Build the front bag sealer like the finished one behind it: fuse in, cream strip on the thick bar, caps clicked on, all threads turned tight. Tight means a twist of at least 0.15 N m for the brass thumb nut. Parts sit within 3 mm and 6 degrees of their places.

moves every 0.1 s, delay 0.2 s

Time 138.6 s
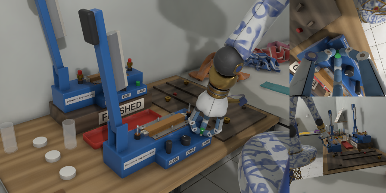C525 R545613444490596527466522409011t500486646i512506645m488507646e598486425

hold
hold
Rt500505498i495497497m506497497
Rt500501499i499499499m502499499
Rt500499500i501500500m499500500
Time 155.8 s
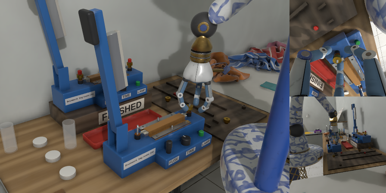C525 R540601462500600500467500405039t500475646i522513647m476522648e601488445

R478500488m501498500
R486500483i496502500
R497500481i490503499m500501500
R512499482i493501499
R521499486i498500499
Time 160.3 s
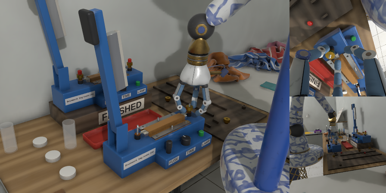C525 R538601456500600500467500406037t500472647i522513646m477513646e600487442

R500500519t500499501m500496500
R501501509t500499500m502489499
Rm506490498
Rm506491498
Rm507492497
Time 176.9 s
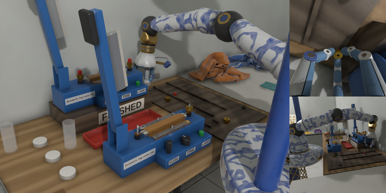C525 R499616533490599492425487435017t500484646i515509646m485508646e565543484

R499445485e505474491
R499448476e508468488
R498455466e513463486
R498463457e517461483
R498472450e517462480
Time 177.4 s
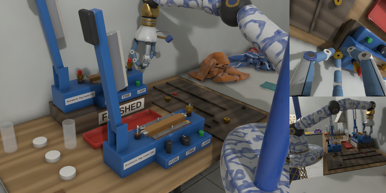C525 R499588526490599492425487435017t500484646i515509646m485508646e568529479

R498480446e516466479
R497487443e514469478
R497493443e511473478
R497497442e509476477
R497499441e506479477
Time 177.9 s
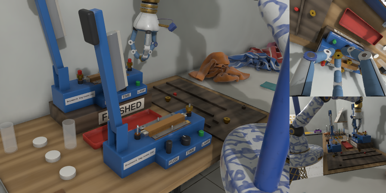C525 R498574499490599493425488435017t500484646i515509646m485508646e577508468

R497500441e504481477
R497500441e502483477
R497500442499500499500
R497501442
R497500442
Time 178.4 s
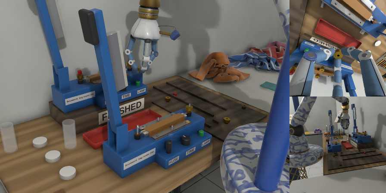C525 R497573466490599493425488435017t500484646i515509646m485508646e581496454

R498504443
R498511445
R498521455
R498533471
R499535485
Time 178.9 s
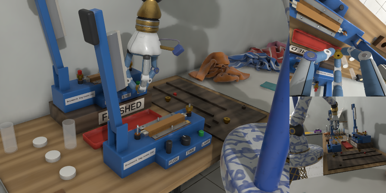C525 R496576434491599493425488435017t500484646i515509646m485508646e580490442

R500529494
R501517499
hold
hold
hold
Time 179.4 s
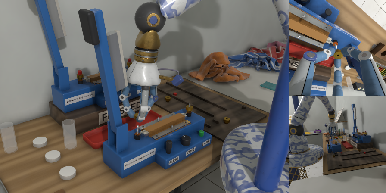C525 R496592425491599492425488435017t500484646i515509646m485508646e573493443

hold
R500500500
hold
R499502501
R499504501
R499505501
R500505501
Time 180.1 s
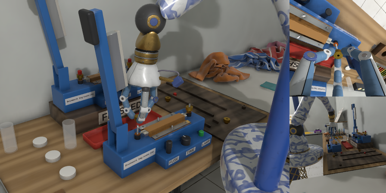C525 R496592426491599492425488435017t500484646i515509646m485508646e573493443

R500505501i491493495m510495495
R500505500501500499500
R500505500
R500505500
R500505500
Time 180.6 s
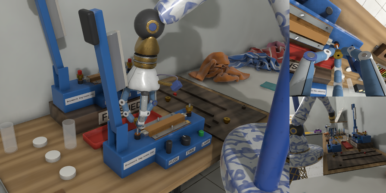C525 R496595426491599492425489435017t500484646i516508646m486509646e571494444

R500505500501500500500
R500506500501500499500i490495495
R500506500
R500505500
R501505500
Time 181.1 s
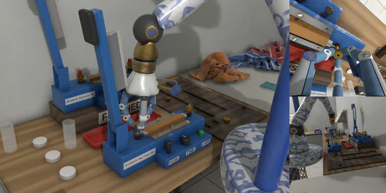C525 R496598426492599494425490435017t500484646i516508646m486509646e569496444

R500505500501500499500
R500503500
hold
hold
Rt500505498i492496497m506496497
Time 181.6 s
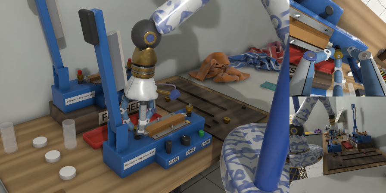C525 R496601426493600495425491435017t500484646i516508646m486509646e567497445

Rt500502499i498499499m502499499
Rt500499500i501500500m499500500
Rt500499500i501501500m499501500
Rt500498500i501501500m498501500
Rt500497500i502501500m498501500
Rt500493500i505503500m495503500
Rt500493500i505503500m495503500
Ri503502500m495502500
hold
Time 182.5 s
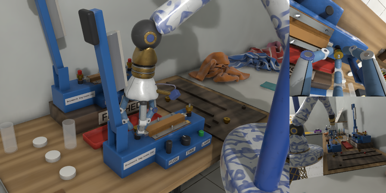C525 R496601426493600495425491435028t500478646i520511646m482512646e567497445

R500500500499500501500t500499500
R501499500497500504500
R499499499495500506500
R490499500496501505500
R485500498
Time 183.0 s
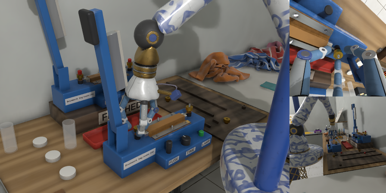C525 R496601426490599492425487435035t500475646i522512647m478513646e569496445

R495500488
R509500481
R517500486
R518500499t500507498
R517500514t500503499
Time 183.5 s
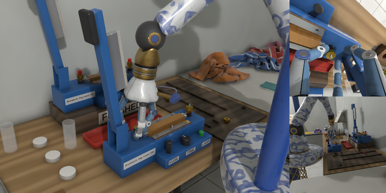C525 R495601421487598489425483436038t500470647i522512647m478513646e569496445

R513500522t500501500e514500511
R502500522t500499501m501495500e505505514
R491500518m504492499e495508511
R479500508m502495499
R475500499i500501500m500498500
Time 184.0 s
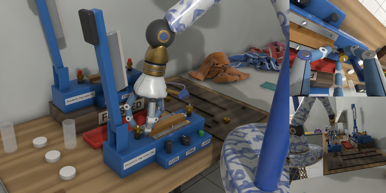C525 R499601429486598489425482436036t500474647i522512647m477516647e575495448

R480500491i496502500
R491501484i490503499
R505500479i495501499
R514499479i498501500
R517499486
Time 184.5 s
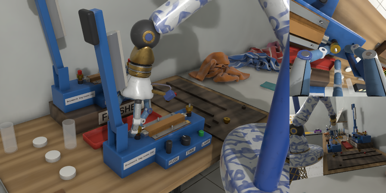C525 R491601425487599489425483436038t500472647i523513647m477513647e567498448

R518500499t500506498
R517500514
R512500522t500501500
R502500522m502495498
R491500516t500499500m505492497
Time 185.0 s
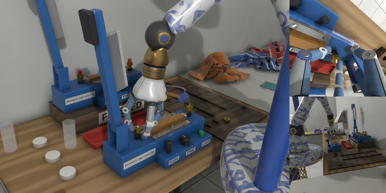C525 R500601425486598489425482436040t500475646i522513647m476521648e574494445

R479500507m502496499
R475500499m500498500
R480500492i495502499
R491501485i492500498
R505500478i496500499
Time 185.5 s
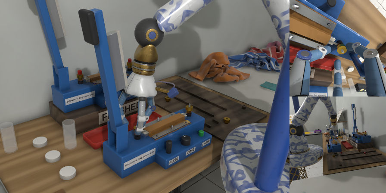C525 R492601429487598489425483436039t500474646i528513648m478513646e570498449

R513499478i499500499
R517499486t500504499
R518500499t500506499i501500500
R517500514
R512500522t500501500
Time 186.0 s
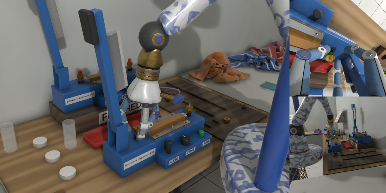C525 R497601421486599489425483436036t500473647i522513646m478513646e570495445

R502500523m501495499
R492500517t500499500m503490498
R479500507
R474500499m500499500
R481500491i495502500
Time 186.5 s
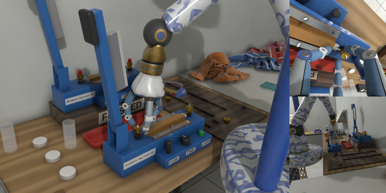C525 R497601430487598489425483436037t500474647i525511647m478513646e574495448

R491501485i490502499
R504499479i495501499
R514499478i498501500
R518500485t500505499
R518500499t500507498i501500500
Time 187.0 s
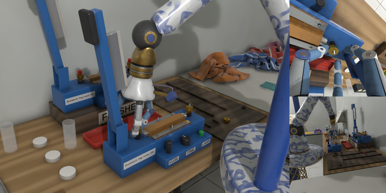C525 R493601423487599489425483436039t500468648i522513646m478513646e568497447

R517500515t500502499
R513500522
R502500522t500499501m502495499
R491500517m505492498
R479500508m502495499
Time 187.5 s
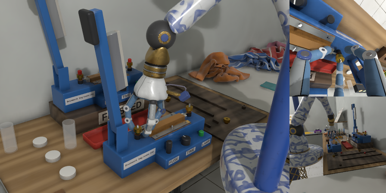C525 R500601427486598489425482436040t500474646i523513647m474519648e575494445

R474500499m500498500
R480500491i495501500
R491501484i491500499
R505499478i495500499
R514499479i498501500
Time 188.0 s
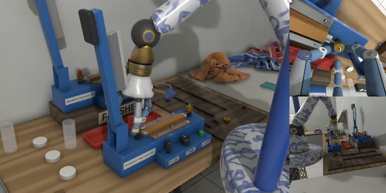C525 R491601427487598489425483436037t500474647i525512647m478513647e568498448

R518500486t500505498e510493496
R518500499t500507498e513494501
R517500515t500502499e515496504
R514500521
R509500515m501495499
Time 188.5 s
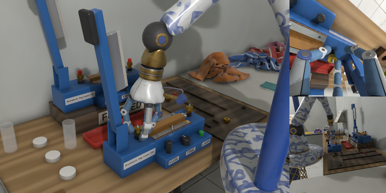C525 R499601422486598489425482436036t500475646i522513647m478516647e572494445

Rm505491498
Rm506490497
Rm506491497
Rm507492497
Rm507495498
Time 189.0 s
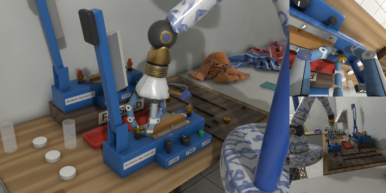C525 R501601427486598489425482436038t500474646i522513647m474515647e576494447

R498500501
R493500507m504500499
R487500511
R479499507m498504501
R475500499m497504502
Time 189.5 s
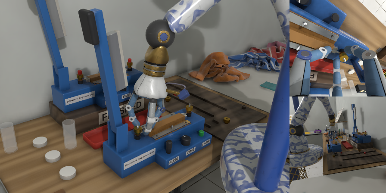C525 R499601429487598489425483436032t500474646i522513647m481508645e575495448

R480500491i495501499
R491500485i492500498m498502501
R505499479i496500499
R513499479i499501500
R517500485
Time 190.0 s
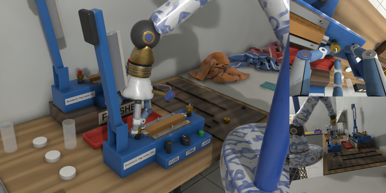C525 R491601425487599489425483436036t500473647i523512647m478512647e567498448

R518501499t500506499
R517500515
R513499522t500501500
R502500522t500499500m501495499
R491500516m504492498
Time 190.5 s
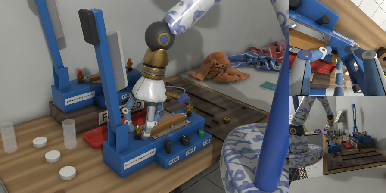C525 R500601425486598489425482436039t500475646i522513647m476521648e573494445

R479500507m502495499
R475500499m500498499
R480500491i495502499
R491501485i491500498
R505499478i495500499
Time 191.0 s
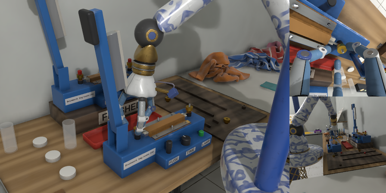C525 R492601429487598489425483436039t500474646i529513648m478512646e570498449

R514499478500500500500i499501500
R518500486
R518500500t500506499m500500501
R516500515
R512500521t500501500
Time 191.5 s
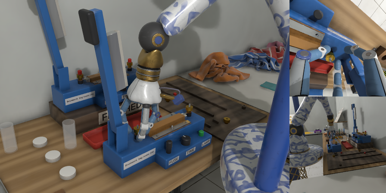C525 R497602421487599489425483436036t500473647i522513647m477513646e570495445

R502500521m502495499
R491500517t500499500m505492498
R479500508m502496498
R475500499m500498499
R480500491i495502499
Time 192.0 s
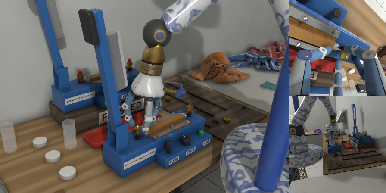C525 R497602430487599489425483436037t500474647i525511647m478514647e574496448

R491501484i491500498
R505500478i495500499
R514499479i498501500
R518499486t500505499
R518500499t500506499
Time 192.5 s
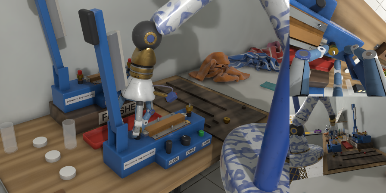C525 R493601423487599489425483436038t500469648i522512646m478513646e568497447

R517500514
R512500522
R502500522t500499500m501495499
R491500517t500499500m504492499
R479500508m502495499
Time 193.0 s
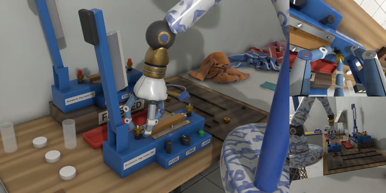C525 R500602427487598489425483436039t500475647i522513646m475519648e574494446

R475500499m500498500
R480500491i495502500
R490501484i491500499
R505500478i495500499
R514499479i498501500
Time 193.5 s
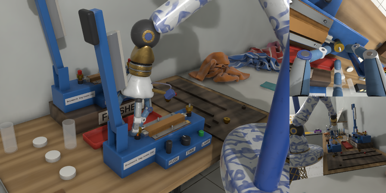C525 R491602427487599489425483436037t500474647i525513647m478513646e568498449

R518500486t500505499i500501500e511492495
R518500499t500507498
R517500515t500502499
R512500522
R502500522m501495499
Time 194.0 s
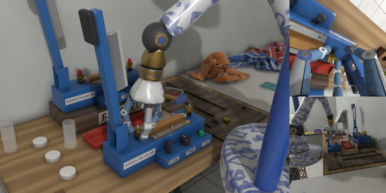C525 R499602422486598489425483436036t500475646i522513647m477516647e572495445

R491500517m502488499
R479499508m502494499
R475500499m500498500
R480500491i496502500
R490500484i489506499
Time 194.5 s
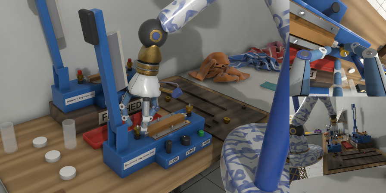C525 R495601430488599488425483436039t500474646i531507647m478512647e572497449

R504500478i493502499
R512499481500498501500i498501500
R512500495499489501500
R508500511498479501500t500507499i501500500
R504501513497464501500
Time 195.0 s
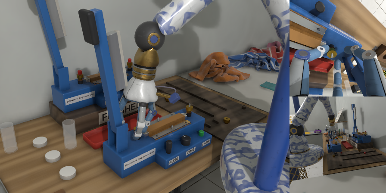C525 R494601422487598489428483433038t500469647i522513647m478513647e568497446

R501501505498457502500t500501500
R499501501499473501500t500499500
R499501500499492500500
hold
hold
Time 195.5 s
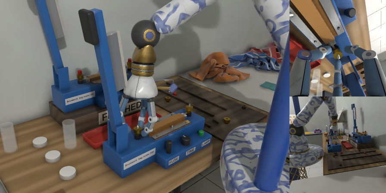C525 R495602426494598480473479406035t500475646i523513647m478513647e569504459

Rt500503500i497498500m503498500
Rt500505500i495497500m505498500
Rm505498500
Rt500505500i495497500m505498500
Rt500505500i495497500m505497500
Rt500505500i495497500m505497500
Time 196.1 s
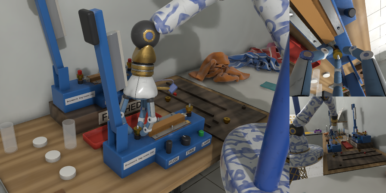C525 R496602426494598480473479406026t500479646i518511647m482511647e569505459

Rt500499500i495497500m505497500
Rt500502499i497498499m502498499
Rt500509496i490494494m509494494
Rt500515493i483490489m517491489
R500500501500502500500t500517491i479488486m520489487
R501499500500509500500t500516492i480488487
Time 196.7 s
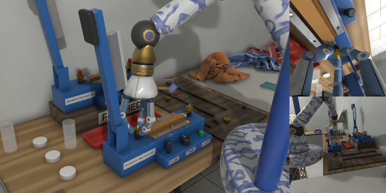C525 R496602426494598480472479406017t500482646i514508647m486508647e569505459

R501500500500515500500t500513494i484489489m516489490
R501499500500518500500t500511495i486490491m513490491
R501499500500519500500
R501500500500519500500t500513494i482491490m514487490
R502499500500519500500t500515493i480491488m515485489
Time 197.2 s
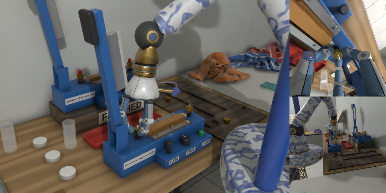C525 R495602426489598482451479415016t500483646i515507646m488510646e570502456

R502499499500519500500i478491488m515484489
R502500499500519500500
R501499500500519500500i478492488m515483489
R501499500500518499500
R501500500500514499500m514482488
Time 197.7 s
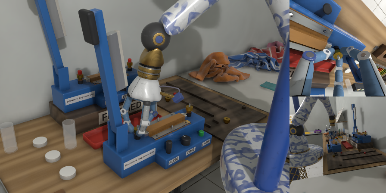C525 R496602426484598487425479437016t500483646i515506646m489511646e572496448

R501500500500509500500
R501499499500507500500
R501499499500507500500i477493488m513480488
R501500500500507500500
R501500500500507500500
